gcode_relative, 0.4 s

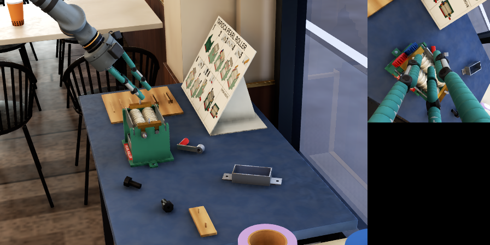R 584 165 177, 61 -2 -79, 79 9 60, 28. Base. Camera 317 -1519 880, 21 88 -43, 97 -24 -4

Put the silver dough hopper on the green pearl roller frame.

G91 G1 X50.9 Y-85.6 Z15.9 A-14.3 B2.1 C10.8 S21.6
